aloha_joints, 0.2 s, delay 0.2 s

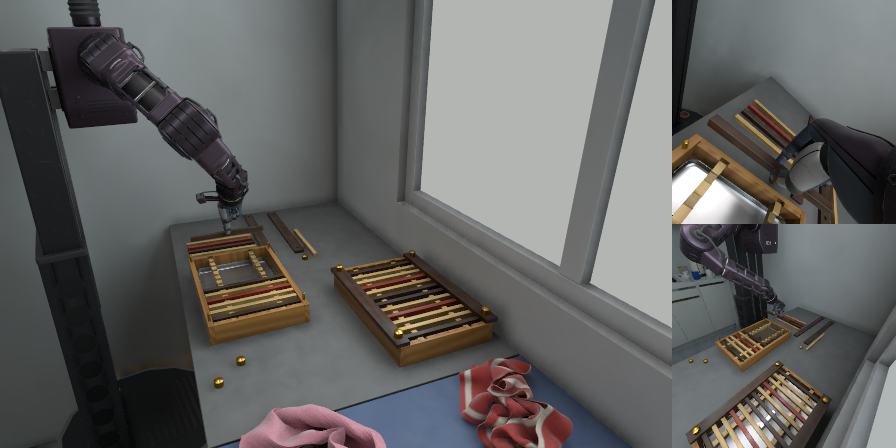R joints 37 68 -88 116 76 -26 -43, 285 -171 117, 0 1 -100, 18 98 1, 0, tips 13 30 104, 14 48 105, 6 37 55, -8 33 50, -17 32 46. Torso joints 850. Base. Camera -52 -1330 614, 47 80 -38, 86 -51 -1
[0.639, 1.195, -1.536, 2.016, 1.326, -0.446, -0.749, 0.00, 0.013, 0.030, 0.104, 0.014, 0.048, 0.105, 0.006, 0.037, 0.055, -0.008, 0.033, 0.050, -0.017, 0.032, 0.046, 0.850, 0.000, 0.000, 0.000]

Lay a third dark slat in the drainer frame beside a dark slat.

[0.544, 1.363, -1.469, 1.852, 2.005, -0.460, -1.521, 0.00, 0.014, 0.041, 0.100, 0.015, 0.038, 0.102, 0.006, 0.037, 0.055, -0.008, 0.033, 0.049, -0.017, 0.032, 0.046, 0.850, 0.000, 0.000, 0.000]
